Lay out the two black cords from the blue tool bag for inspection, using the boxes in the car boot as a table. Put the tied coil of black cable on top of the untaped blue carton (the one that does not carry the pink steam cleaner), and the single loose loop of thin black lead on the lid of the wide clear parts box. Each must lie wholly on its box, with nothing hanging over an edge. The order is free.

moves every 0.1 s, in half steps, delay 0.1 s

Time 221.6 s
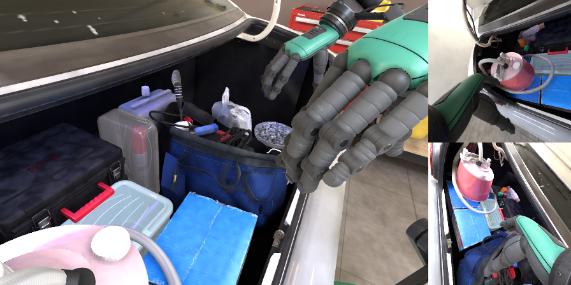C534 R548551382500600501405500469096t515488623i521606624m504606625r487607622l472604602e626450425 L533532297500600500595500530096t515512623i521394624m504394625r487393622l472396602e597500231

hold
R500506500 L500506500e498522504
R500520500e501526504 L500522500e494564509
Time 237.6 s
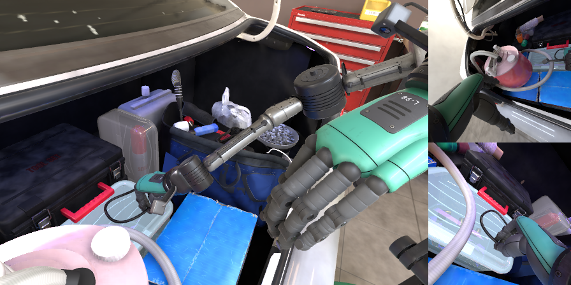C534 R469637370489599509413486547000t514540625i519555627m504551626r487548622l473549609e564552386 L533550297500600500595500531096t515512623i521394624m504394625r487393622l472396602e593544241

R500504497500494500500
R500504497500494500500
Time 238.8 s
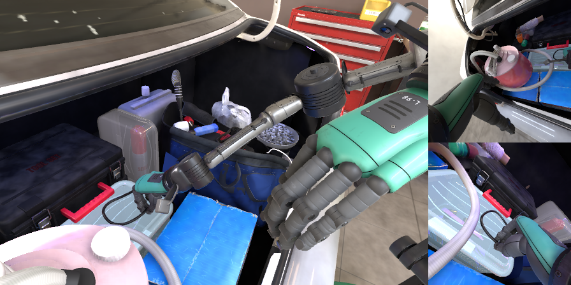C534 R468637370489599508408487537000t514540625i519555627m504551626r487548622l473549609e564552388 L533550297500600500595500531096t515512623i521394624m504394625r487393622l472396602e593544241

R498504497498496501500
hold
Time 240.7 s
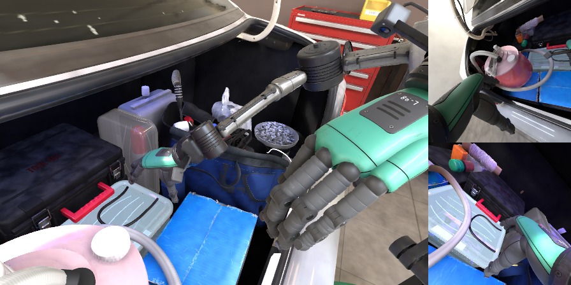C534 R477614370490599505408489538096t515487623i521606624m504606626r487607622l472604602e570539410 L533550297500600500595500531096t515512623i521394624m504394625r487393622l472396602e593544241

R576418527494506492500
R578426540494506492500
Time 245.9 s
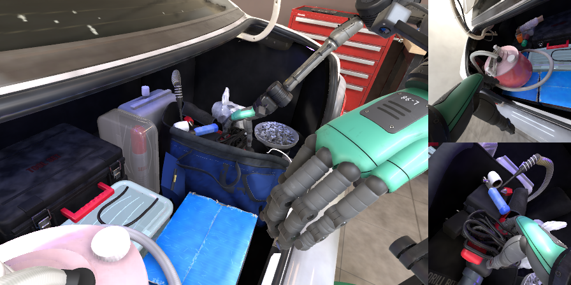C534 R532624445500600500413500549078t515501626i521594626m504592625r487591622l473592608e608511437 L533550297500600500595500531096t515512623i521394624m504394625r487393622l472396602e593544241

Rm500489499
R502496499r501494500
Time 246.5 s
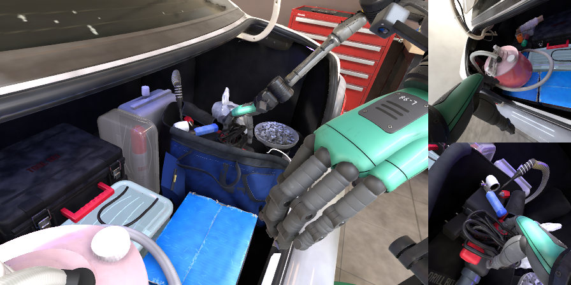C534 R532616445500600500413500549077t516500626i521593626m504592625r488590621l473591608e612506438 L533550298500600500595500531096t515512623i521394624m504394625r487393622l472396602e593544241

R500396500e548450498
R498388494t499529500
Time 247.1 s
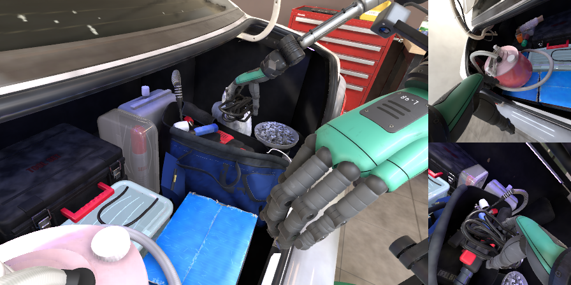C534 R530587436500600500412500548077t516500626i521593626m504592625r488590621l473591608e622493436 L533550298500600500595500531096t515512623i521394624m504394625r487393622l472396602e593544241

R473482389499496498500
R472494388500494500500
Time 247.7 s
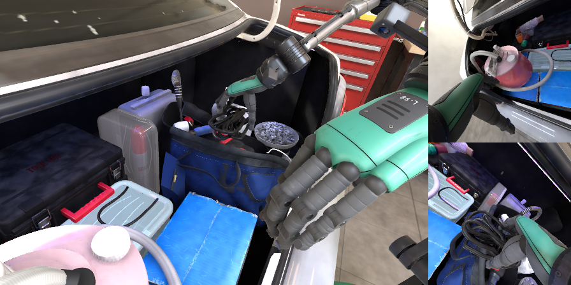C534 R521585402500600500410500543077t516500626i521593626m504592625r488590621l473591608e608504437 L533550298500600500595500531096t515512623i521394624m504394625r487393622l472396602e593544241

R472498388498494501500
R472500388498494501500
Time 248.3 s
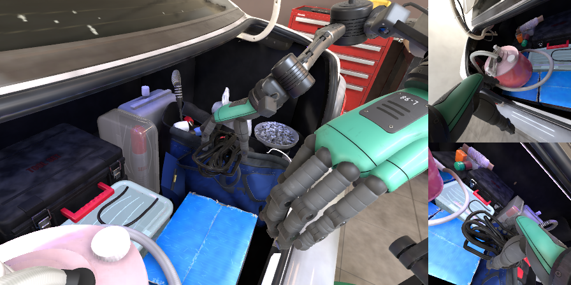C534 R513588368500600500408500539077t515500626i521593626m504591625r488590621l473591608e585525427 L533550297500600500595500531096t515512623i521394624m504394625r487393622l472396602e593544241

R483572428e450556450
R488586452e465548458
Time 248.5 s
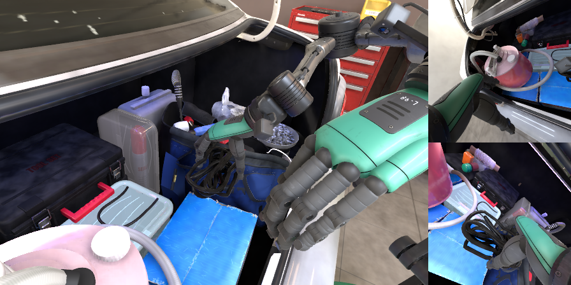C534 R510595360501600500407501538077t515500626i521593626m504591625r488590621l473591608e579531422 L533550297500600500595500531096t515512623i521394624m504394625r487393622l472396602e593544241

R496598473
R500602490
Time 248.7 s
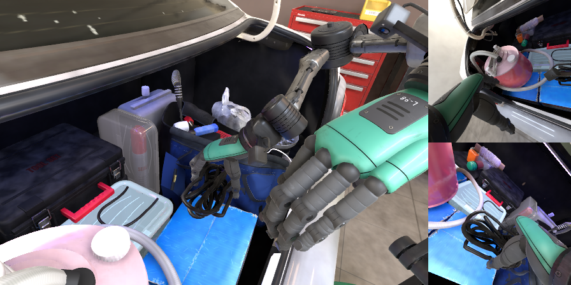C534 R510606356501600500407501538077t515500626i521593626m504591625r488590621l473591608e576536418 L533550297500600500595500531096t515512623i521394624m504394625r487393622l472396602e593544241

R502602499
R503598500t500529500i500486501m501490500r500494500
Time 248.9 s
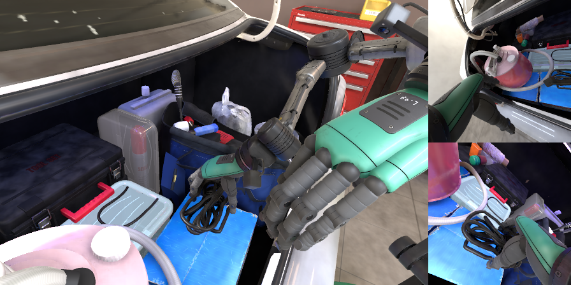C534 R510616356501600500407501537077t515500626i521593626m504591625r488590621l473591608e576540415 L533550297500600500595500531096t515512623i521394624m504394625r487393622l472396602e593544241

R501580502
R502560503
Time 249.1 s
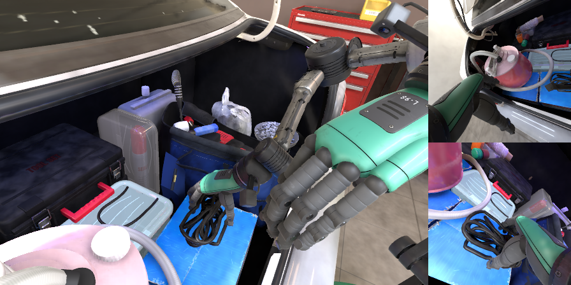C534 R510626356501600500407501537077t515500626i521593626m504591625r487590621l473591608e576544413 L533550297500600500595500531096t515512623i521394624m504394625r487393622l472396602e593544241

R501544502
R503538500500498500500
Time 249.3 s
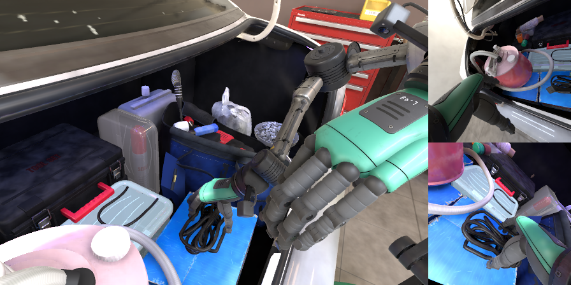C534 R510631356501600499407501537077t515500626i521593626m504591626r487590621l473591608e576547412 L533550297500600500595500531096t515512623i521394624m504394625r487393622l472396602e593544241

R501534502e496510488
R501530502e495508489
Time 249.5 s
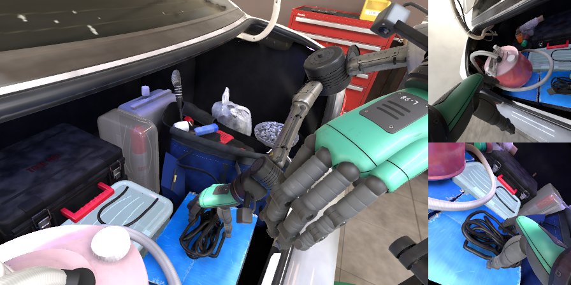C534 R510635356501600500407501537077t515500626i521593626m504591626r487590621l473591608e576548411 L533550298500600500595500531096t515512623i521394624m504394625r487393622l472396602e593544241

R500516500t501529500
hold
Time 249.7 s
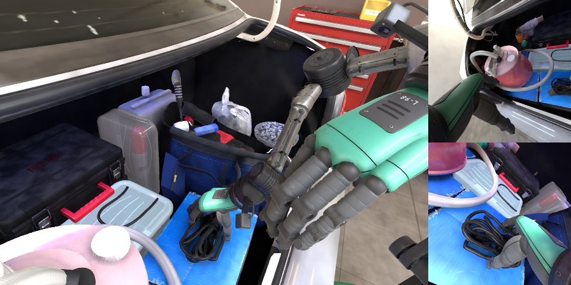C534 R510637356500600500407500537077t515500626i521593626m504591626r487590621l473591608e576548410 L533550297500600500595500531096t515512623i521394624m504394625r487393622l472396602e593544241

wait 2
Rt501515501i500493500m500495499r500497500
Rt499500500i500499500m500499500r500500501
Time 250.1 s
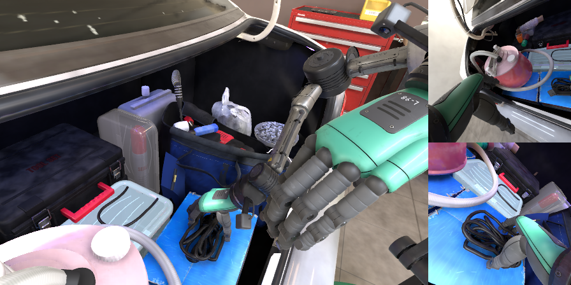C534 R510637356500600500407500537079t515499625i521593626m504592625r487590622l473591608e576548410 L533550297500600500595500531096t515512623i521394624m504394625r487393622l472396602e593544241

R500496500t500499500i500501500m500501500r500501500l500501500
R502494499t500499500i500502500m500502500r500502500l500502499
R500484500t500499500i500502500m500502500r500502500l500503499
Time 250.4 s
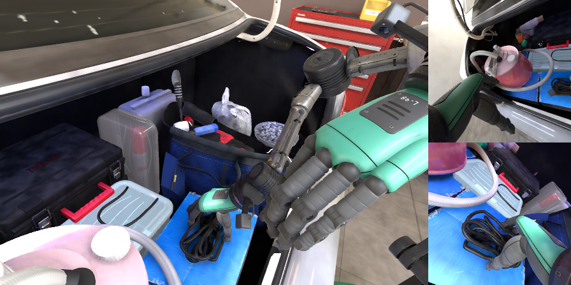C534 R510636356501600500407501537082t515497625i521595626m504593625r487591622l473591608e576548410 L533550297500600500595500531096t515512623i521394624m504394625r487393622l472396602e593544241

R500472500t500499500i500502501m500503500r500503500l500504498
R500452500t500494499i500508499m500512500r500511500l499510495
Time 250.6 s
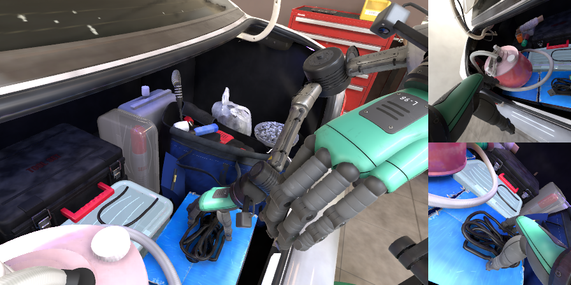C534 R510634356500600499407501537084t515496625i521597626m504594625r487593622l473593608e576547411 L533550297500600500595500531096t515512623i521394624m504394625r487393622l472396602e593544241

R501434502t500493498i500508498m500512500r500514500l499511495
R498418501t500494498i500507498
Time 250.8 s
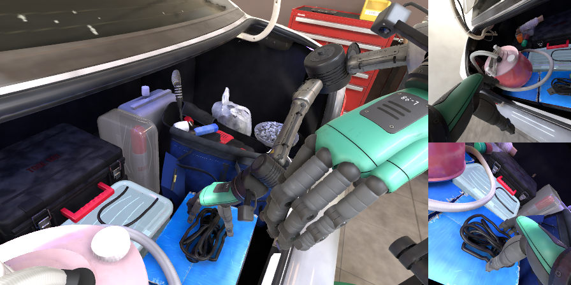C534 R510627356500600499407501537095t515492624i521602625m504603626r487602622l473597606e576545413 L533550297500600500595500531096t515512623i521394624m504394625r487393622l472396602e593544241

R497410502t500496499l499507496
R496406501
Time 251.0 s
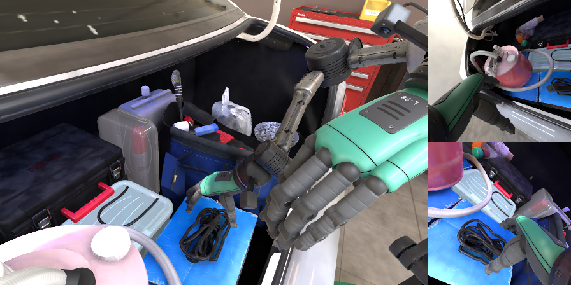C534 R510618356500600499407500537096t515490623i521606624m504606625r487606622l472602603e576541415 L533550298500600500595500531096t515512623i521394624m504394625r487393622l472396602e593544241

R495410503e500462517
R495428503t500499500e498468511
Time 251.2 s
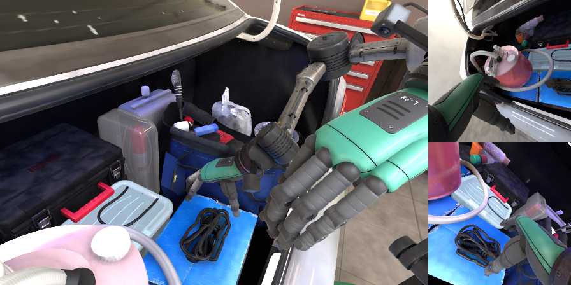C534 R509607356500600499407500537096t515488623i521606624m504606625r487607622l473601604e577537417 L533550297500600500595500530096t515512623i521394624m504394625r487393622l472396602e593544241

R497450502
R500474500
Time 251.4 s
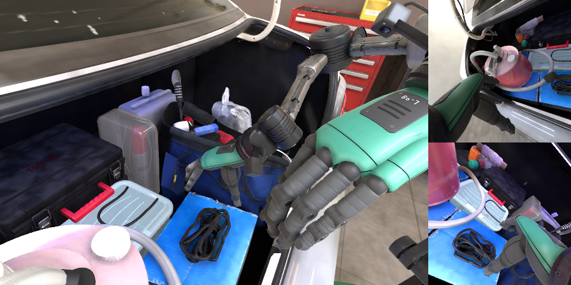C534 R509603357500600499407500537096t515488623i521606624m504606625r487607622l473601604e577535418 L533550297500600500595500531096t515512623i521394624m504394625r487393622l472396602e593544241

hold
hold
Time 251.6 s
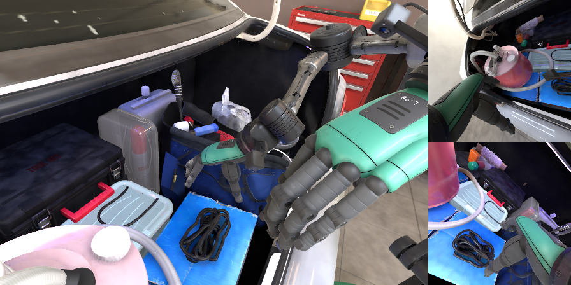C534 R509602357501600499407501537096t515488623i521606624m504606625r487607622l473601604e577535419 L533550297500600500595500531096t515512623i521394624m504394625r487393622l472396602e593544241

hold
hold
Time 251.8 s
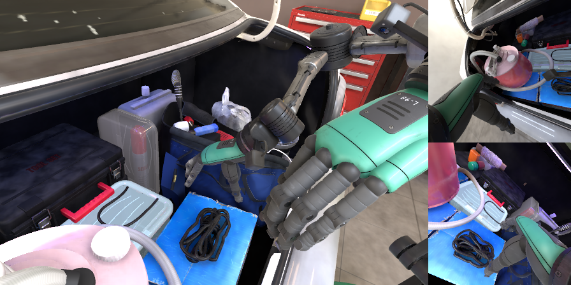C534 R509602357501600499407501537096t515488623i521606624m504606625r487607622l473601604e577535419 L533550297500600500595500531096t515512623i521394624m504394625r487393622l472396602e593544241

hold
hold
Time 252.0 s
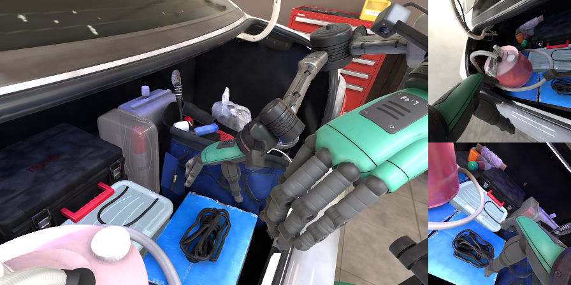C534 R509602357501600499407501537096t515488623i521606624m504606625r487607622l473601604e577535419 L533550297500600500595500531096t515512623i521394624m504394625r487393622l472396602e593544241

hold
hold
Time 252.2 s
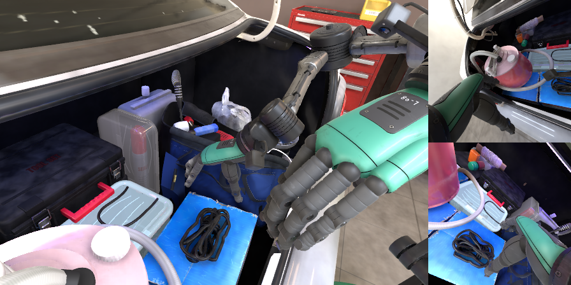C534 R509602357501600499407501537096t515488623i521606624m504606625r487607622l473601604e577535419 L533550297500600500595500531096t515512623i521394624m504394625r487393622l472396602e593544241

hold
hold
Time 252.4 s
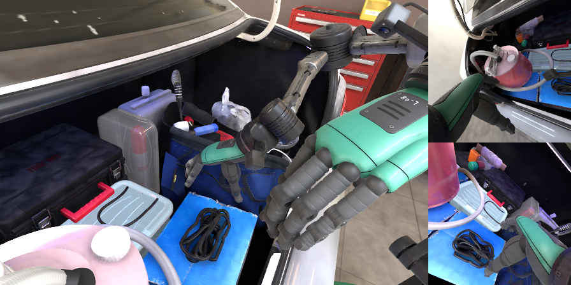C534 R509602357501600499407501537096t515488623i521606624m504606625r487607622l473601604e577535419 L533550297500600500595500531096t515512623i521394624m504394625r487393622l472396602e593544241

done
